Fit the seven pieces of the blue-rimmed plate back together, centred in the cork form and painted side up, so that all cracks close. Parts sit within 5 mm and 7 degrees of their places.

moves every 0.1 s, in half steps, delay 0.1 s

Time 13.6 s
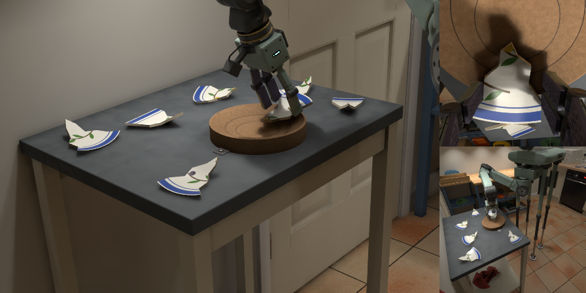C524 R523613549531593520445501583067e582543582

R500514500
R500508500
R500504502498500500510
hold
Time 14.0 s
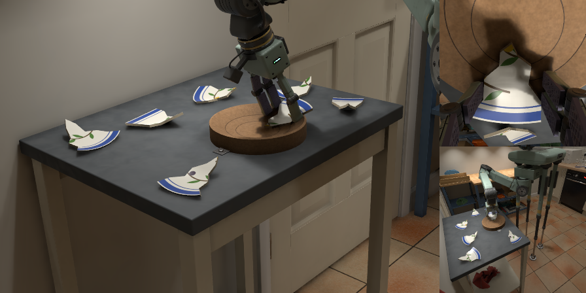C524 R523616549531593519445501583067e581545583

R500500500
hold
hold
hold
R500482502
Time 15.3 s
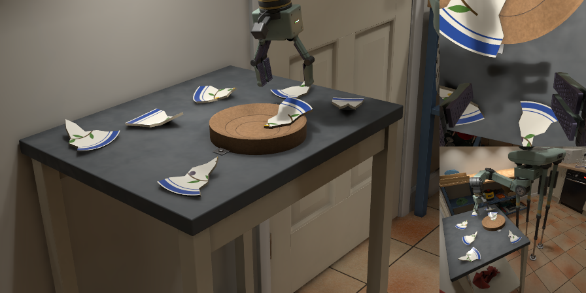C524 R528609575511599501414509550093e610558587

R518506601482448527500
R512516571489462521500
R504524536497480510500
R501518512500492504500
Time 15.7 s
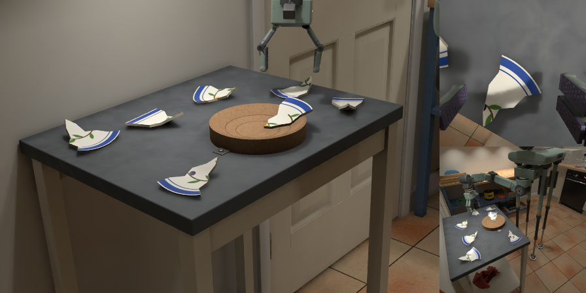C524 R532610596494599487401496516099e622569587

R498506502
hold
hold
hold
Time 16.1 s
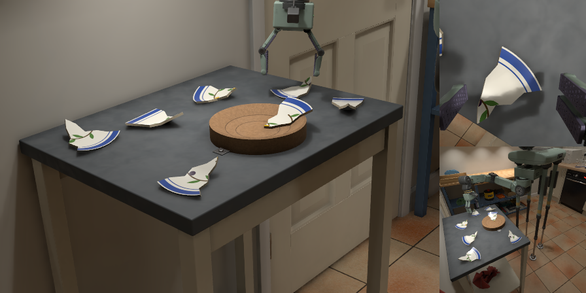C524 R532613597493599487401494513099e623571587

R498514498500498498500
R498528496498498498494
R498536496
R498536496
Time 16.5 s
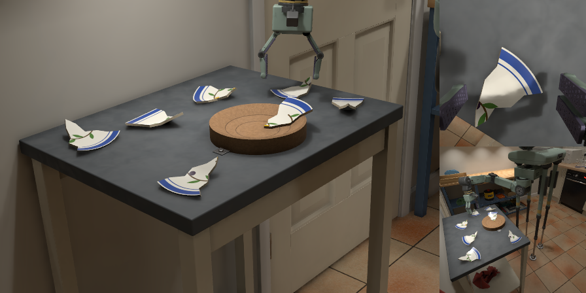C524 R532615597494599487401495512099e622572587

R498528496
R498520496
R500512498
R500508500
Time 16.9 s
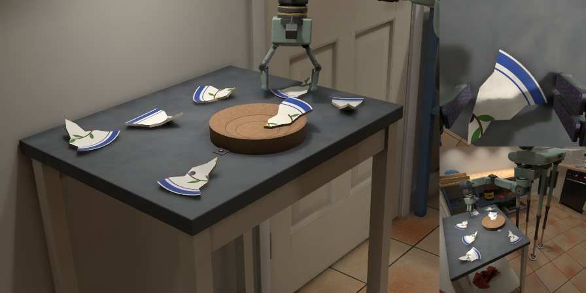C524 R531621596494599486401495512094e623575588

hold
hold
R500498500500500500484
hold
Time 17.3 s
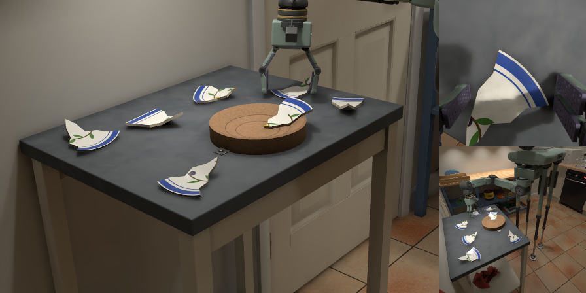C524 R531622596494599486401495512094e623576588

hold
hold
hold
hold
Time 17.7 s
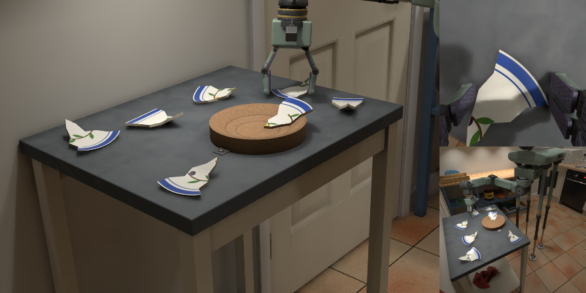C524 R531622596494599486401495512083e623575588

R500502498500500500493
R500502498500500500504
hold
hold
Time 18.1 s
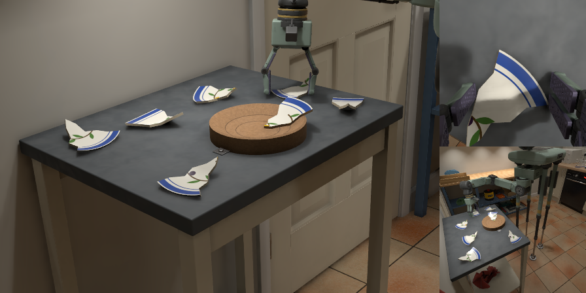C524 R531622596494599486401495512083e623575588

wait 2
R500482500
R498462498502504500500
R495444488508524498500
R491444476514546495500
R486460467518564495500
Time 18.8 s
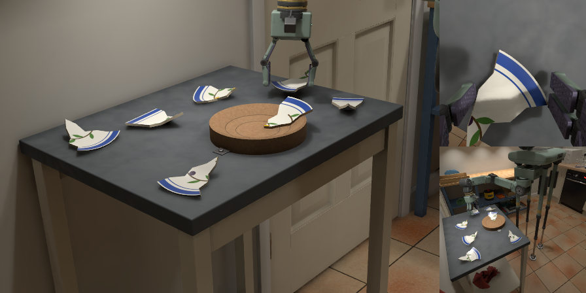C524 R531615595494599489402496518083e622571587

R484480461520574495500
R484492459522578499500
R484492459522580503500
R484492459522580507500
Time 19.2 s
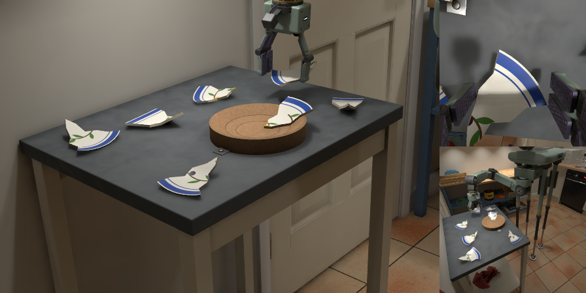C524 R528610588496600506422493562083e620559585

R484492461523578511500e468472498
R484494461523578515500e462482502
R484494459523578519500e450490505
R484492459525576521500e444486505
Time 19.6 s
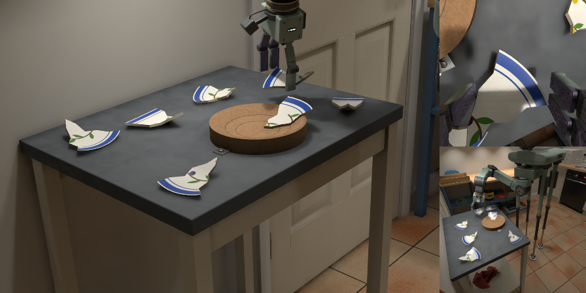C524 R524608580497597525467476591083e614551584

R482492457525576525500e440476499
R482490459526574531500e437458488
R484490459526574533500e432474494
R486492459526572537500e422492496
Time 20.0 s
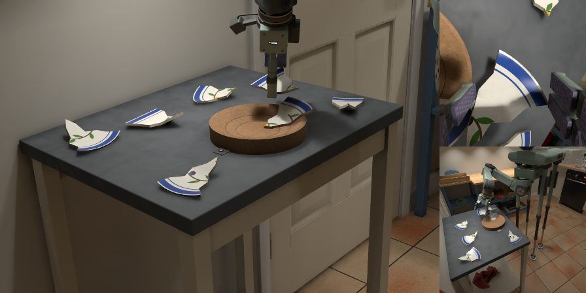C524 R521607571499590543522458588083e602545584

R484494461526568539500e421488492
R484496463526564541500e421474480
R486500465524556539500e425474476
R491518476515536525500
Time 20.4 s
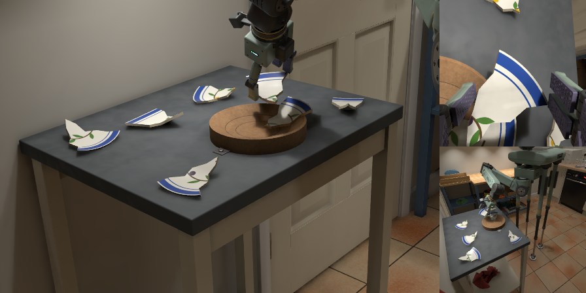C524 R517605563502580560570457557083e586541582

R495532488507518514500
R500526498
hold
hold
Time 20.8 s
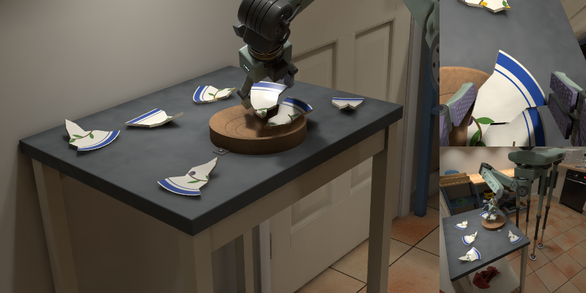C524 R516610560503576565583462541083e578541580

hold
R500510498494500498500
R498518498490500495500
R498520498490500497500
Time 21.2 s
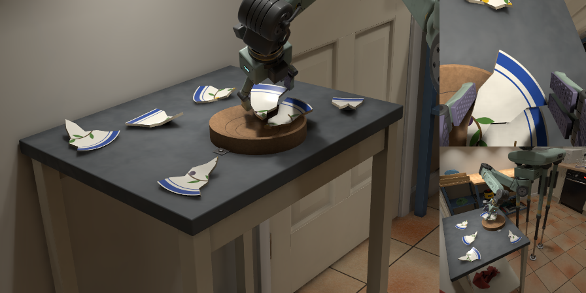C524 R516611560503578563583463542083e578542581

R500516500496500498500
R504510498
R504506498
R502502498
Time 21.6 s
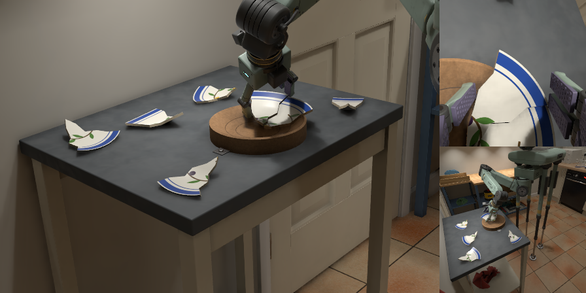C524 R516614559504579561582463543083e578544582

R502500500500500500511
hold
R500500500
hold
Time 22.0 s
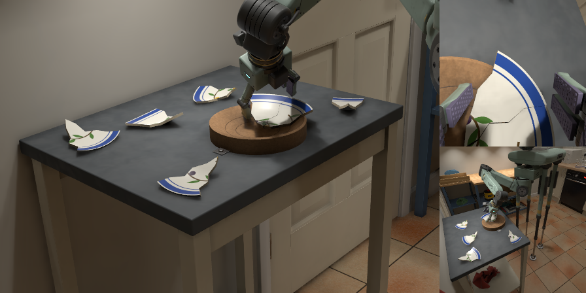C524 R517614559504579561582463543093e578544582

hold
hold
R498480500
R494464508496500500500
R474462536484504501503
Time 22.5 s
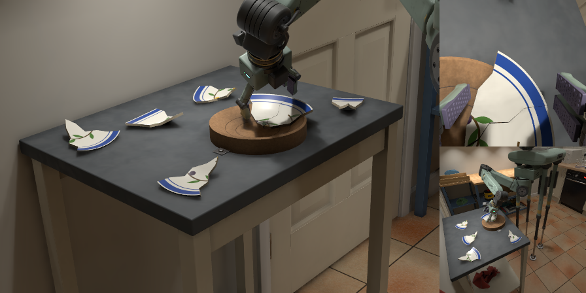C524 R516613559504579561582463543094e579543582

R452474567472506502504
R433490592462508502500
R426502600458508502500
R424508603458510500503
